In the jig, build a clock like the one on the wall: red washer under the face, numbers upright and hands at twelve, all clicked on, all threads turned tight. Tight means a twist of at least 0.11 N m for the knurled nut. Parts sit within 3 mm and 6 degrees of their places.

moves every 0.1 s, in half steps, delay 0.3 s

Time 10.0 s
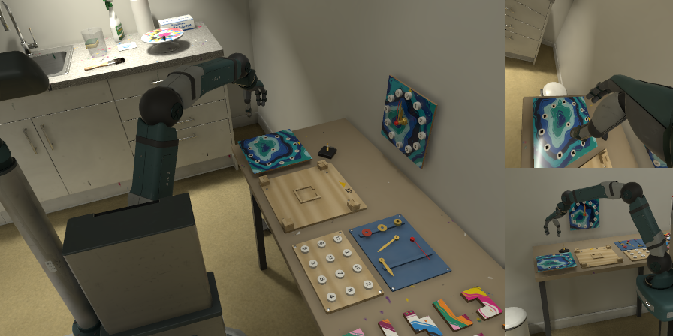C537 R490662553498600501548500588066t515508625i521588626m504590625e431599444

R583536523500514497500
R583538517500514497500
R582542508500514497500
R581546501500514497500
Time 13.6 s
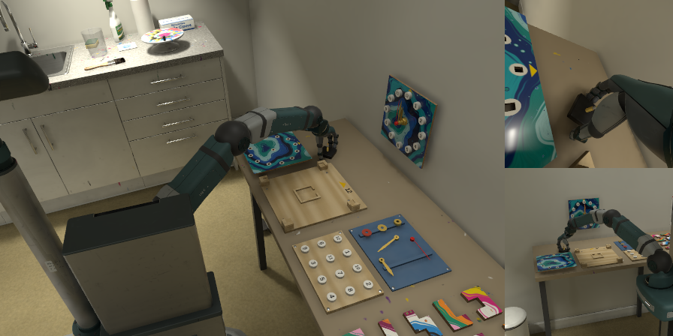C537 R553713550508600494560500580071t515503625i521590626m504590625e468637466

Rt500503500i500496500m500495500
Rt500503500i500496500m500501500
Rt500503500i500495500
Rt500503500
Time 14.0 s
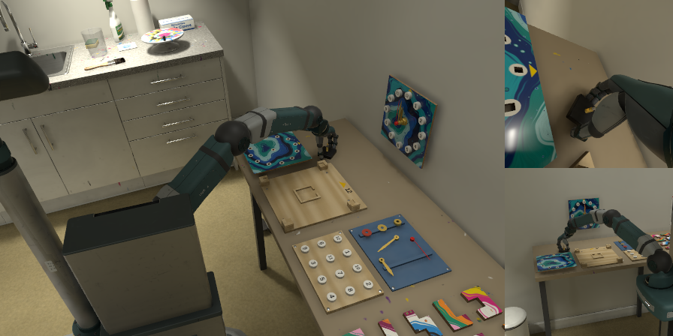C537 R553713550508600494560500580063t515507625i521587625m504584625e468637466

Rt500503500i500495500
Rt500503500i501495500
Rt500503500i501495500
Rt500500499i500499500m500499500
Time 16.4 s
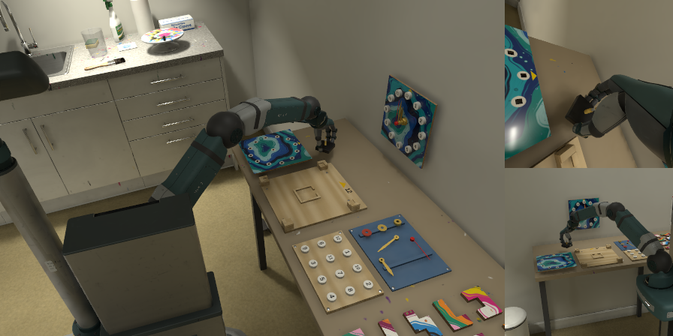C537 R550701543507600494562500579051t515514624i521579626m504581625e464626460

R482500402499516501500
R484500400499518501500
R485500399500518500500
R487500397500518500500
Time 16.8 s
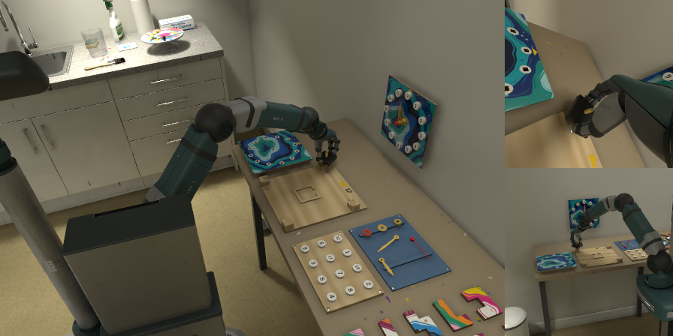C537 R548701524507600495569499573051t515514624i521579626m504581625e459614449

R487500397499520501500
R489500397499520501500
R488502396499520501500
R489500394500522500500
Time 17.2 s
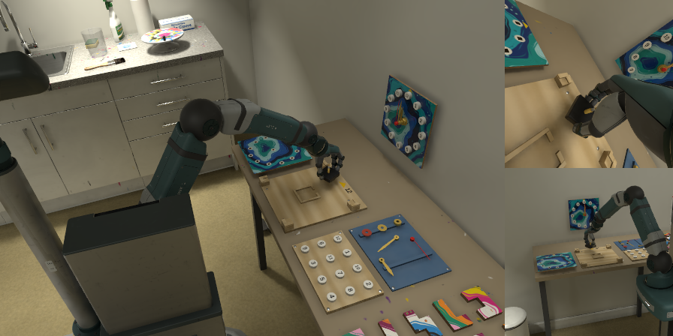C537 R546701501505600495577499563051t515514624i521579626m504581625e454605438

R489500394500522500500
R491500393499522501500
R492500391500524503500
R492500391501524501500t502516498m500495499
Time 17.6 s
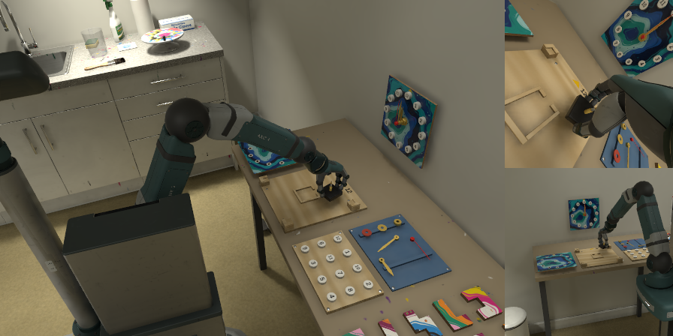C537 R545701478503600495586500551051t515514624i521579626m504581625e448599429

R491500390500524500500
R493500390500524500500
R495500403501522501500
R495502424501518501500
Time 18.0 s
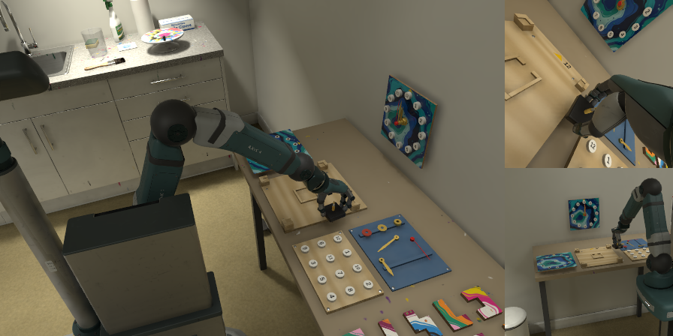C537 R543701455502600496594500535051t515514624i521579626m504581625e442596421

R495500449500510500500
R498500473
R500500486
hold
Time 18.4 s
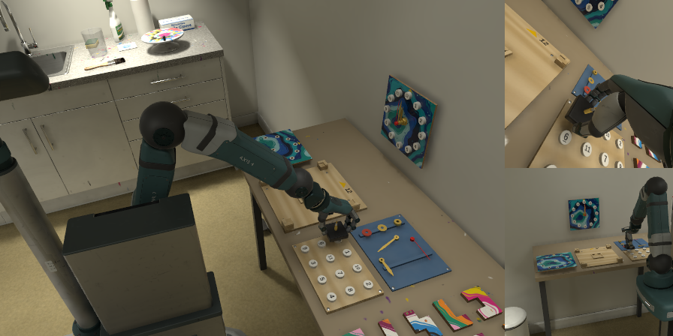C537 R542701437501600497598500520051t516513624i521579626m504580625e439595416

R498500493500500500500
hold
hold
R496500493
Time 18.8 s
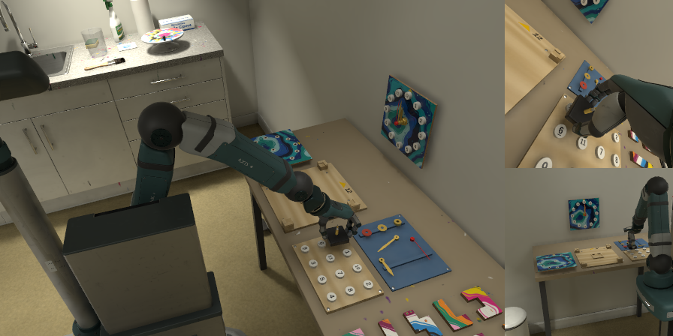C537 R542701434501600496598500518051t516513624i521579626m504580625e438595416

R494500492
hold
hold
hold
B505500500
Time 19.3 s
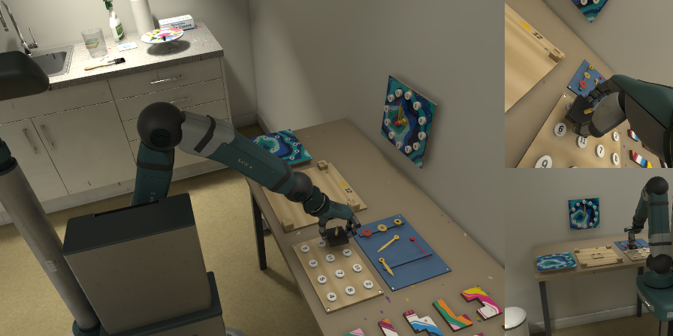C537 R541701433500600496598500518051t516513624i521579626m504580625e438595416

B516500502
B530500504
B542500506
R498500496 B552500507
B559501508
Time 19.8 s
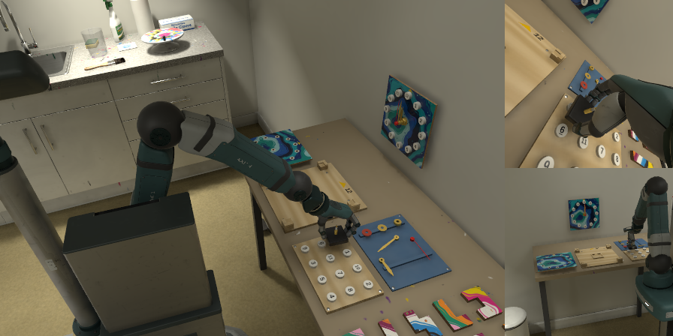C537 R541701436500600496598500518051t516513624i521579626m504580625e437595418

B562501508
B561501507
B556500505
B549500505
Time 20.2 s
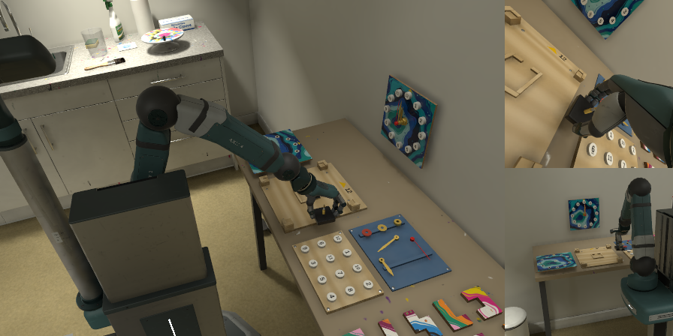C537 R535701459500600496598500520051t516513624i521579626m504580625e432595439

B538500505
B525500504
Rt500516498 B511500501
hold
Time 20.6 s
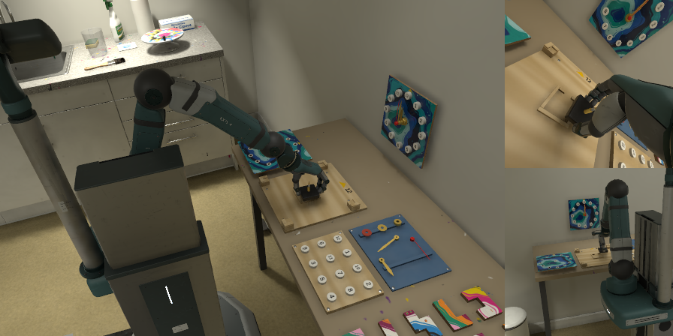C537 R527701485501600496598500522051t516513624i521579626m504580625e424595463

hold
hold
hold
hold
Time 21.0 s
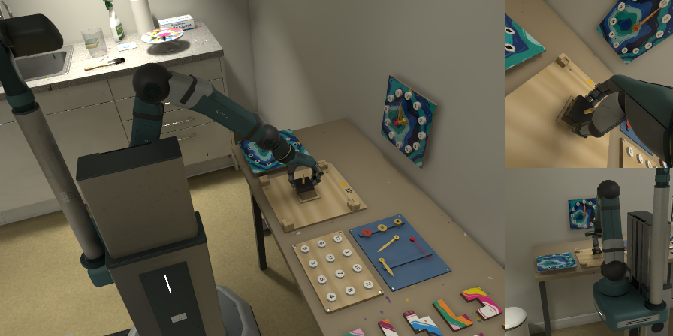C537 R525701492501600496597500522051t515513624i521579626m504580625e422595469

R507500496
R515500495
R511502494
R503500494
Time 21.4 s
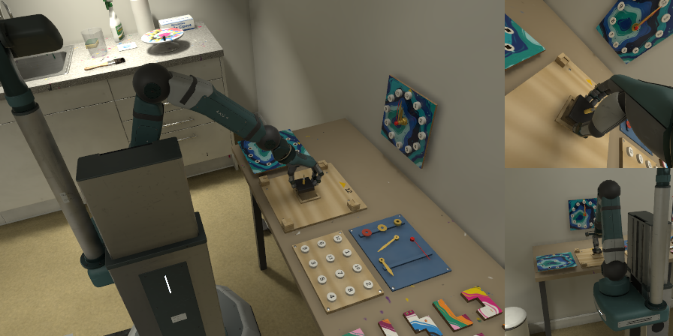C537 R525701491501600496597500522051t515513624i521579626m504580625e422595469

R498498496501500499500
hold
hold
hold
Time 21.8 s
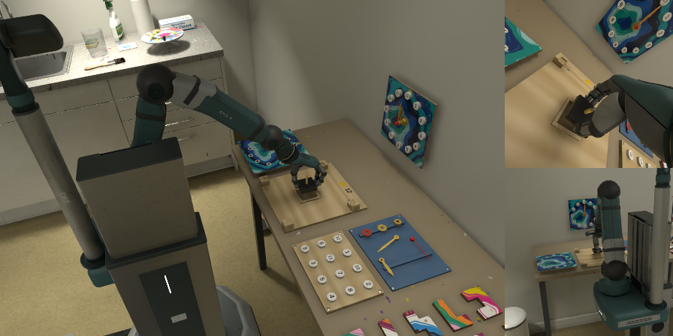C537 R527702491500600496598500522051t515513624i521579626m504580625e424595470

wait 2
R493500504500498500500
R489500515500494500500
R488500519500494500500
R491500516500496500500
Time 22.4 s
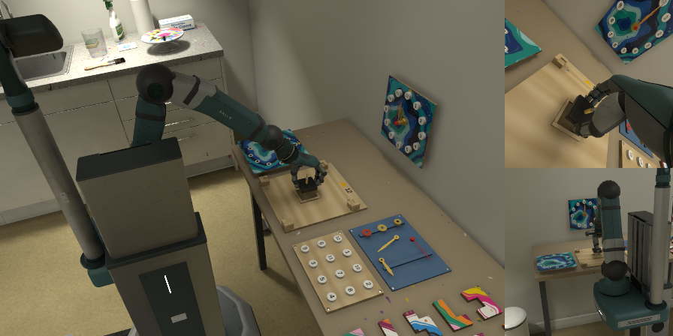C537 R527702492501600496598500522051t515513624i521579626m504580625e424595470

R493500507
R496500502
hold
R497500497500500500500
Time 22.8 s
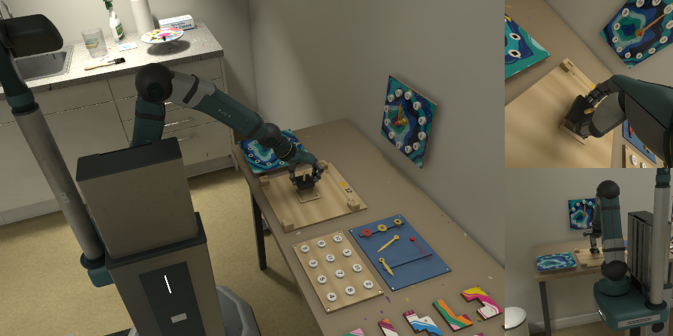C537 R525702496501600496597500526051t515513624i521579626m504580625e423595470

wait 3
R497498497
hold
R497500497
hold
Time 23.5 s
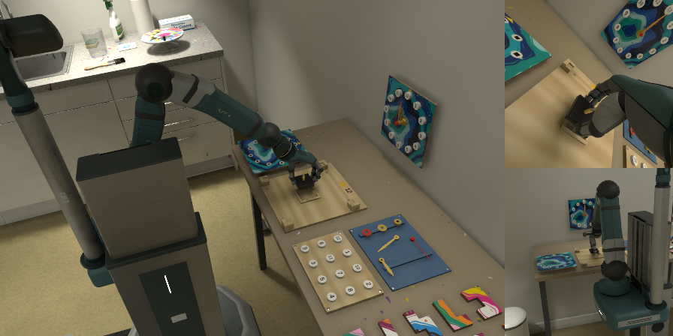C537 R525702496501600496597500526051t515513624i521579626m504580625e423595470

hold
B497500501
B489500501
B482500500
B485500499
hold
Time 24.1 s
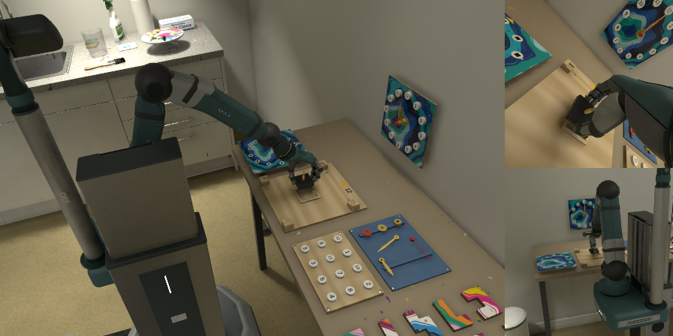C537 R525701496501600496597500526051t515513624i521579626m504580625e423595470

hold
hold
hold
hold
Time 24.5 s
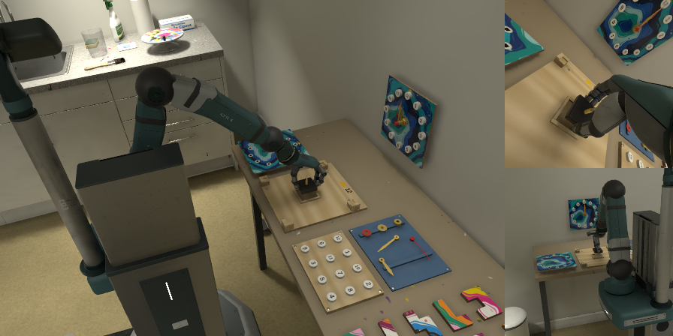C537 R527701491501600497597500526051t515513624i521579626m504580625e425595465

hold
R498502496
hold
Rt501516498m501495498
